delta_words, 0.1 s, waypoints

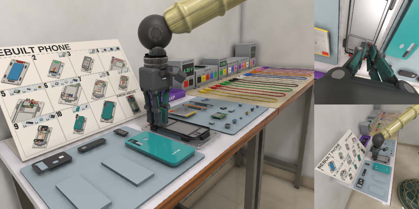R -15 219 590, -5 100 5, -70 0 -71, 13. Camera 1140, -2 29 96, 100 7 0

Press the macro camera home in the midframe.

R up 6 tipaway 3 tipleft 3
